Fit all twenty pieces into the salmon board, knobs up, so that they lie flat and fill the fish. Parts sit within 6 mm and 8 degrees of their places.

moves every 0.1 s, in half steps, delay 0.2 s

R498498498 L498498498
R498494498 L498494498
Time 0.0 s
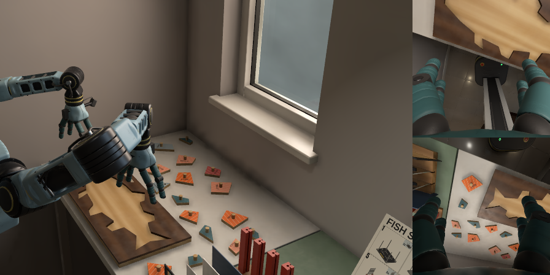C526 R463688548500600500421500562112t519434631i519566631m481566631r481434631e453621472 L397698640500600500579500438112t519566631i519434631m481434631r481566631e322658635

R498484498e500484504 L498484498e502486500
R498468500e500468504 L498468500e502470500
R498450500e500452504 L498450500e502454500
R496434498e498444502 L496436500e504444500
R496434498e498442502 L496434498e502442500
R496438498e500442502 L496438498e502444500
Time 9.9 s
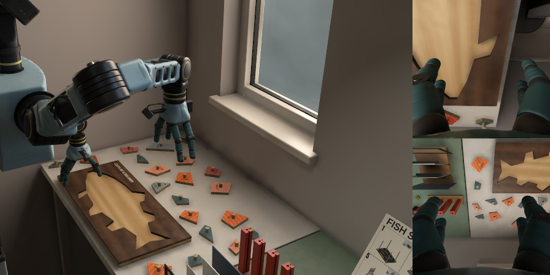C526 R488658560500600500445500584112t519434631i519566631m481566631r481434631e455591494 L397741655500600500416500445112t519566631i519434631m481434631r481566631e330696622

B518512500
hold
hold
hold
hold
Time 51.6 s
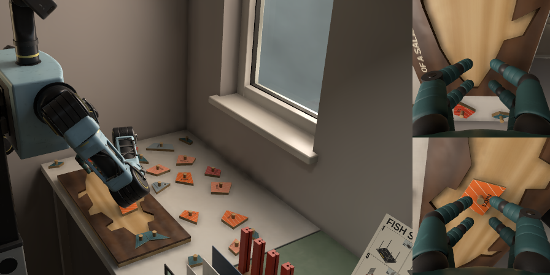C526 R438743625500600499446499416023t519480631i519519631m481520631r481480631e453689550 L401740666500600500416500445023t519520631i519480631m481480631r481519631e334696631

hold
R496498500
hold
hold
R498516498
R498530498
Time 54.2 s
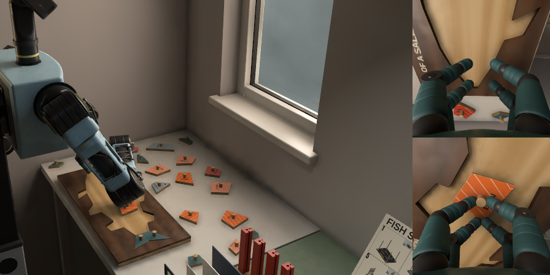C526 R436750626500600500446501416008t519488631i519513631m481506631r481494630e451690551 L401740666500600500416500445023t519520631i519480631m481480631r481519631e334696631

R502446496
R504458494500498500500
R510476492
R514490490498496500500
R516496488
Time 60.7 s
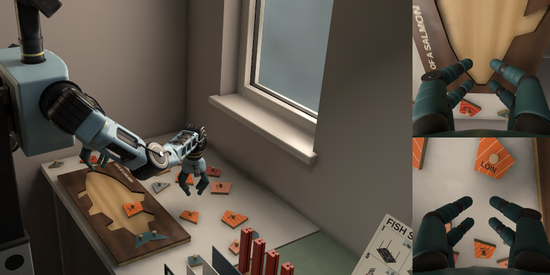C526 R501744641500600501401501483023t519480631i519520631m481519631r481481631e470678573 L407740675501600500416501445023t519520631i519480631m481480631r481519631e340696641

B555520500
B552519500
B546517500
B537514500
B527511500
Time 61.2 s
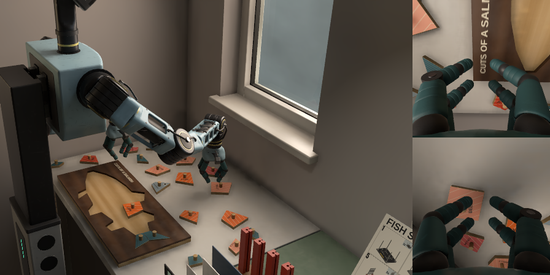C526 R519744665500600500401500483023t519480631i519520631m481519631r481481631e486678595 L425741699500600500416500445023t519520631i519480631m481480631r481519631e357696663

B515506500
hold
hold
hold
hold
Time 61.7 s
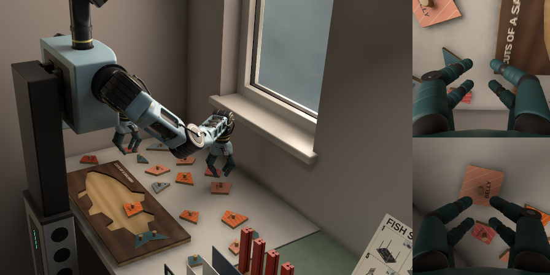C526 R523744671500600500401500483023t519480631i519520631m481519631r481481631e491678601 L429740705500600500416500445023t519520631i519480631m481480631r481519631e361696670

hold
hold
hold
hold
hold
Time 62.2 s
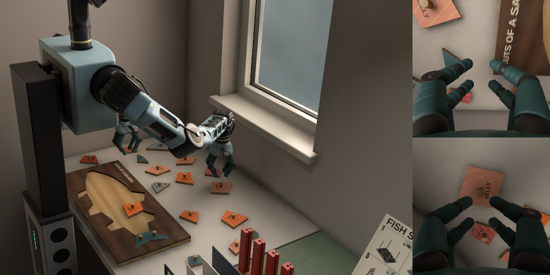C526 R523744671500600500401500483023t519480631i519520631m481519631r481481631e491678602 L429741705500600500416500445023t519520631i519480631m481480631r481519631e362696670

hold
hold
R500502500
R500516500
R502532502
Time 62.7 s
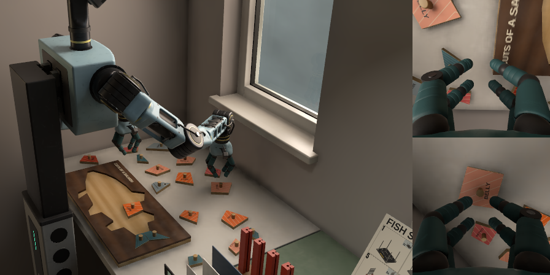C526 R523744671500600500401500483023t519480631i519520631m481519631r481481631e491678602 L429740705500600500416500445023t519520631i519480631m481480631r481519631e362696670

R502544502
R500546502500500500500
R500542500
R498534498t500504500i500496500m500496500r500504500
R498522498
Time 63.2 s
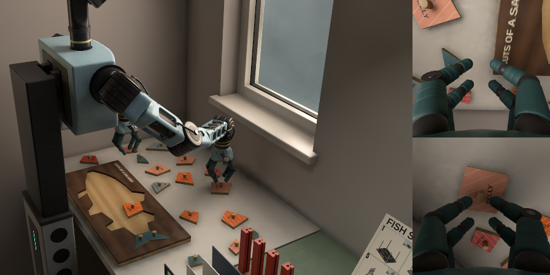C526 R523752671500600500401500483023t519480631i519520631m481519631r481481631e489677605 L429740705500600500416500445023t519520631i519480631m481480631r481519631e362696670

Rt500504500i500496500m500496500
R498504498t500504500i500496500m500496500r500504500
Rt500504500i500496500m500496500r500504500
Rt500504500i500496500m500496500
Rt500504500i500496500m500496500r500504500
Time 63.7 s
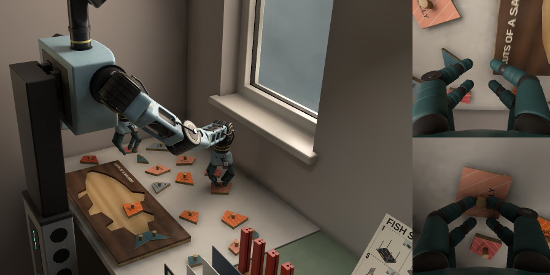C526 R523755671500600500401500483012t519486631i519514631m481514631r481486631e488677606 L429740705500600500416500445023t519520631i519480631m481480631r481519631e362696670

Rt500499500i500501500m500496500r500504500
Ri500501500m500496500
Rm500496501r500504501
Rm500496501r500504501
Rm500495500r500504500
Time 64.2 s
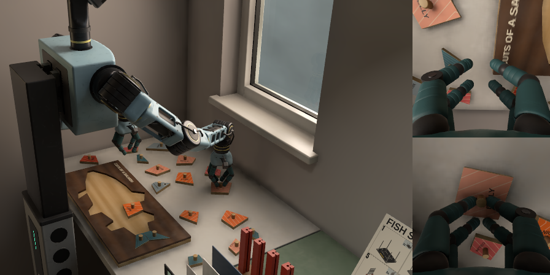C526 R523755671500600500401500483012t519486631i519514631m481509631r481491631e488678606 L429740705500600500416500445023t519520631i519480631m481480631r481519631e362696670

Rt500502500i500496499m500497499r500503499
Rt500506498i500491497m500492496r500507496
Rt500505500i500495500m500498499r500503499
Rt500502499i500497499m500495498r500504498
Rt500504498i500492497m500491496r500509496
Rt500507496i500487494m500486493r500514494
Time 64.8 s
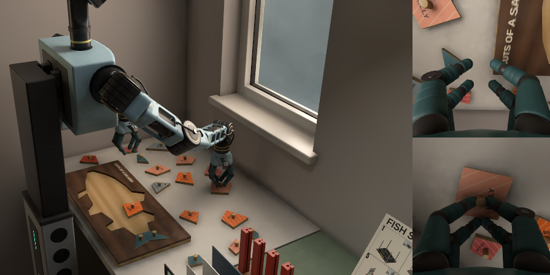C526 R523755671500600500401500483009t519488631i519513631m481506631r481493631e488678606 L429740705500600500416500445023t519520631i519480631m481480631r481519631e362696670

R498494498m500486493
R498472498t500508497
R492448498r500513494
R478434494500496500500
R456436489500494500500
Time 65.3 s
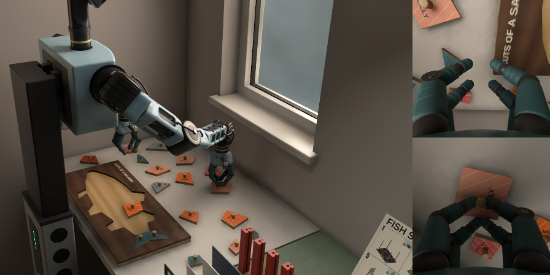C526 R523753671500600500401500483008t519488630i519512631m481505631r481494631e489678605 L429740705500600500416500445023t519520631i519480631m481480631r481519631e362696670

R426450481500490500500
R394466475500486502500
R364480468498482502500
R342490464498480502500
R328498460498478502500
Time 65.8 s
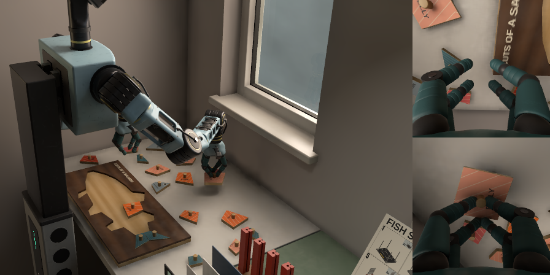C526 R512743669501600501403501478007t519488630i519512631m481505631r481494631e488683594 L429740705500600500416500445023t519520631i519480631m481480631r481519631e362696670

R321500458498478502500
R317500458500478502500
R317500458500476502500
R317500458500476502500
R319500458498476502500e442530483
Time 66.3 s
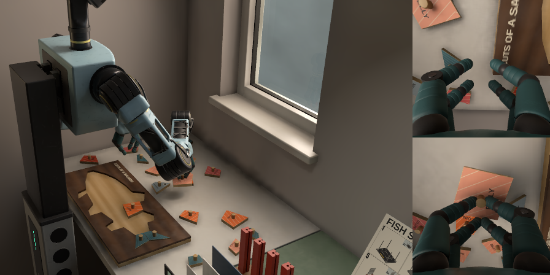C526 R479742661501600500407501464007t519488630i519512631m481505631r481494631e480690583 L429740705500600500416500445023t519520631i519480631m481480631r481519631e362696670

R319498458498478502500
R319498458498478502500
R319498458500478502500
R323498458500476502500
R340498460500478502500
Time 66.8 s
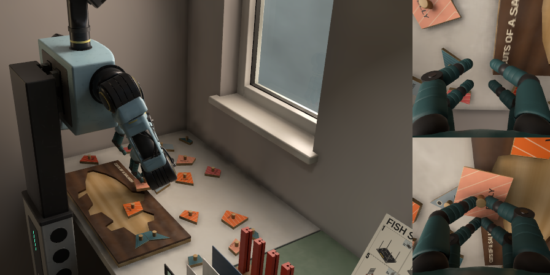C526 R444742653501600500413501450007t519488630i519512631m481505631r481494631e469695582 L429740705500600500416500445023t519520631i519480631m481480631r481519631e362696670

R360498466500482502500
R390500473500486502500
R418506479500490502500e456508507
R448520487
R468532490500496502500
